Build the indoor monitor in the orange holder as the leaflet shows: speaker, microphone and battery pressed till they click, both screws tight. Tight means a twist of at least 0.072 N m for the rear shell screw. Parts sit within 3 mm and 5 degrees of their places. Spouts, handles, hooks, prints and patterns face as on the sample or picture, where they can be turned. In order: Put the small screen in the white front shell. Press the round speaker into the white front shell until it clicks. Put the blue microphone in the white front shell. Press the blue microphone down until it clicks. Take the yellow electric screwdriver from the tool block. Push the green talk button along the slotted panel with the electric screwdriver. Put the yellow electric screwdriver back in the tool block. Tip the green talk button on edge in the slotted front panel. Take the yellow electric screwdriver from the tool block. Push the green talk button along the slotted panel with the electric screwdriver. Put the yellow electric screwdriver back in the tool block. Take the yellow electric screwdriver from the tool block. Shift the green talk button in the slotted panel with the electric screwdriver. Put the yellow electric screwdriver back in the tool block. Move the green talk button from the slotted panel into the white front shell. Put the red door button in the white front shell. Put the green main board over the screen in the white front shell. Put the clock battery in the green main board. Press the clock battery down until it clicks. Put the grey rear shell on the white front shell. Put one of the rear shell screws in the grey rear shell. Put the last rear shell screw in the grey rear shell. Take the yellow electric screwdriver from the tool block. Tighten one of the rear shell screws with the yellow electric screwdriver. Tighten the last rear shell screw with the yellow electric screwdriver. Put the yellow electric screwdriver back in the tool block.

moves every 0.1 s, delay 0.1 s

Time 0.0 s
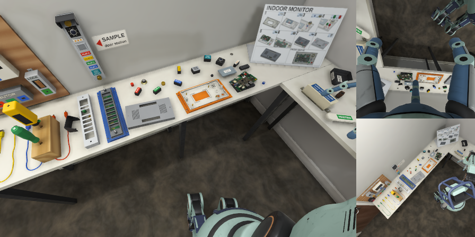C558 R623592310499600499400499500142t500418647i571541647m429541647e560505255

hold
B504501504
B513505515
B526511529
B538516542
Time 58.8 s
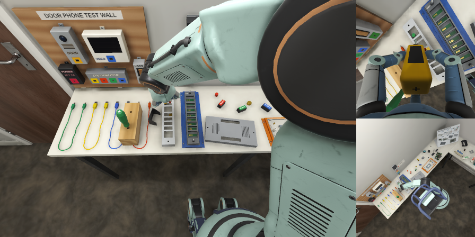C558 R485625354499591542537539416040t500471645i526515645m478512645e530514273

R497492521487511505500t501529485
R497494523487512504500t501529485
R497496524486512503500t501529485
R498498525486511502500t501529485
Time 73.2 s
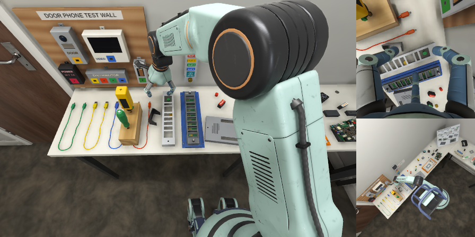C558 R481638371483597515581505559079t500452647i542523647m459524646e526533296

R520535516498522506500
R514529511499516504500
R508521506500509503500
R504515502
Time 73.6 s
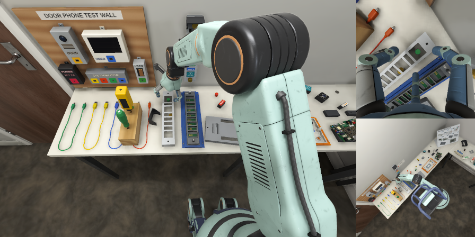C559 R488652377480596518594513531079t500452647i542523647m459524646e528539302

R501507501
R500502500500500500500
hold
hold
hold
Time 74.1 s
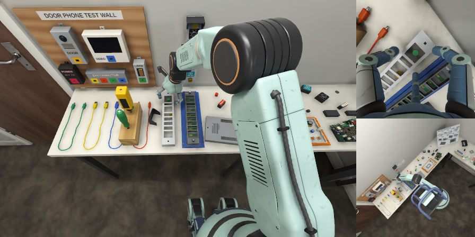C558 R489654378480596519594514530079t500452647i542523647m459524646e528540303

R499503500
R499506500
R499509500
R499510500
R500509499501500499500
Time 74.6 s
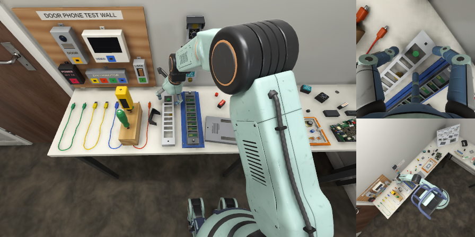C558 R489657378480596519594514530079t500452647i542523647m459524646e527542304

R500507499
R500504500
hold
R500500500
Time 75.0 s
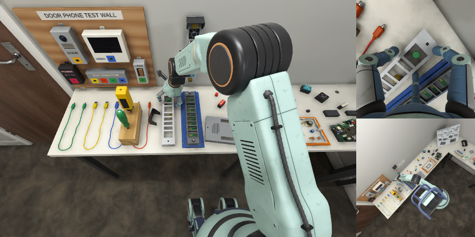C558 R489660378480596519594513530079t500452647i542523647m459524646e527543305

Rt500506500i495497500m505497500
Rt500512500i489494500m510494500
Rt500512500m510494500
Rt500512500i489494500m500501500
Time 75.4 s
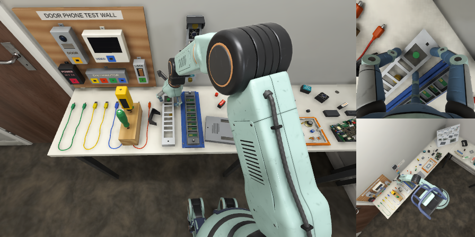C558 R489660378480596519594513530065t500460647i535520647m463521647e526542305

Rt500512500i489494500m498501500
Rt500512500i489494500
Rt500512500i489494500
Rt500501499i498499499m504497499
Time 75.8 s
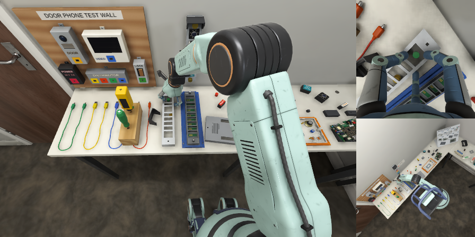C558 R489660378480596519594513530044t500477647i521512647m462522647e527542305

Rt500506497i493496496m513492497
Rt500510495i487493493m520488495
Rt500513495i485492493m521487494
Rt500508497
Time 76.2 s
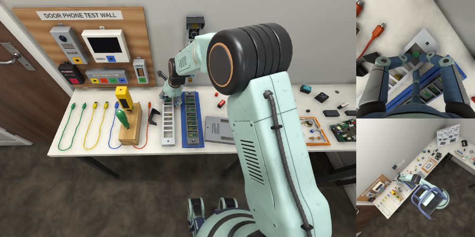C558 R489660377481596519594513530022t500487642i509506641m472520645e526542305

Rt500504499i495497498m515488495
Rt500503500i497498500m514488495
hold
Rt500503499m513488495
Rt500497502i504502503m505492499
Rt500493503i509504504m500495500
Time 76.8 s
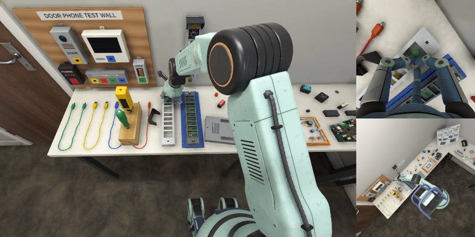C558 R489660377481596519594513530014t500491642i505504640m476519645e526542305

Ri509504504m500495500
R497501501500501501500t500499500i502500500m505492498
Rt500501500i499500500m505492498
Ri499499500
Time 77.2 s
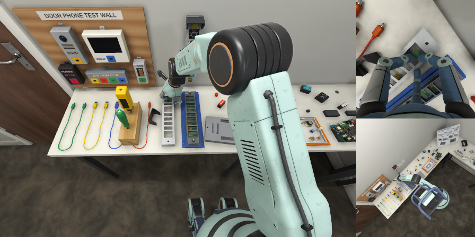C558 R489660378481596519595513530024t500486644i512506644m473520646e526542305

Ri499500500m506492498
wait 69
R498501501501500501500
R498501501502500502500t500492502i508504503m506492501
Rm507491502
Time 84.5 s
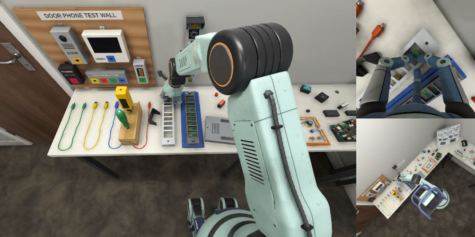C558 R489660378480596520594514530025t500485645i512507644m474520646e527542305

Rm508489501
Ri503502501m511487499
Rm514484496
Rm515483495
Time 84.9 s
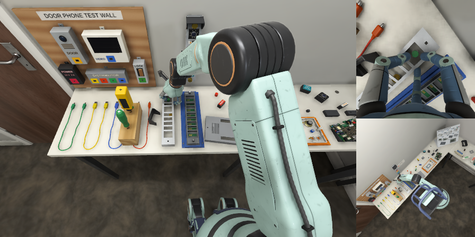C558 R489660378480596520594514530033t500479646i518510647m476519650e527542305

Rm515482494
Rm515482494
Rm515481493
Rt500494500i505503500m511482492
Rt500482500i515509500m499488494
Rt500483500i515509500m496489494
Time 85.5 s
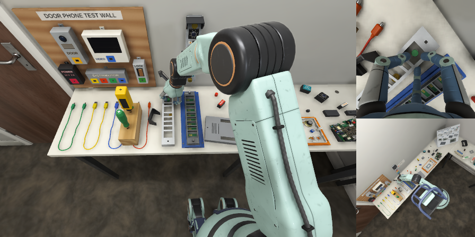C558 R490660377480596520594514530036t500475647i521512647m477518649e527542305

R495501501500500501500m495490494
Rt500496500m496489496
Rm496488497
Rm495489498
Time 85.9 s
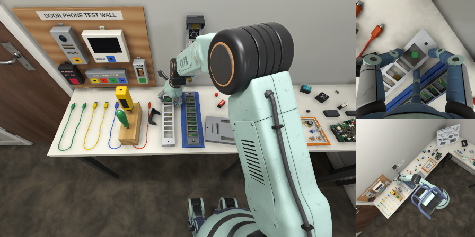C559 R489660378479596520594514531060t500461647i534520647m471519645e527542305

hold
R497499499t500506500i495497500m497494501
Rt500512500i490494500m497499502
Rt500512500i490494500m498500502
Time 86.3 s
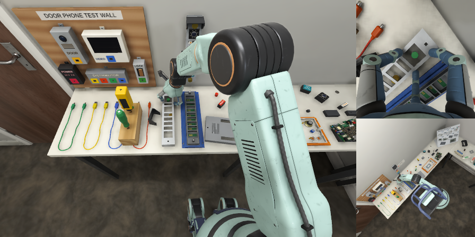C559 R489660378479596520594514531058t500464647i532519647m467519645e527542305

Rt500512500i489494500m498500501
Rt500500499i499499499m501497500
Rt500501499i497498498m505494499
Rt500500499i498498498m506494499
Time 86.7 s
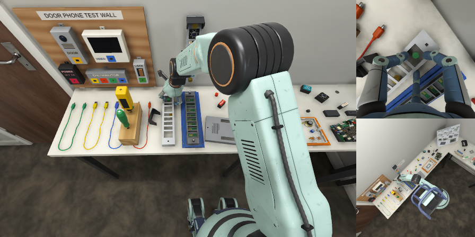C558 R489660378479596520594514531045t500474646i523513646m468522646e527542305

Rt500504499i495497499m507493499
Ri496498499
hold
hold
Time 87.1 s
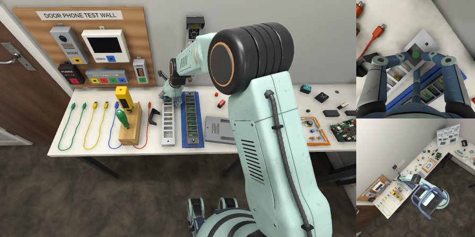C558 R489660378479596520594514530037t500477645i518511644m471521646e527542305

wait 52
Rt500501499m506493498
Rt500503498i497498498m508491497
Rt500503499i496498498m509491497
Rt500504499i495497498m510490497
Rt500503500
Ri498499500
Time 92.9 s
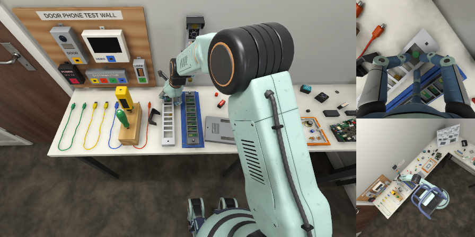C558 R489660378479596520594514530030t500481643i514508642m472520646e527542305

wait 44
Rt500497501i503502501m505493498
R497500501t500499500i501500500m508491497
R496500501t500501500i500499500
R496500501500500500500i499499499m509490497
R495500501
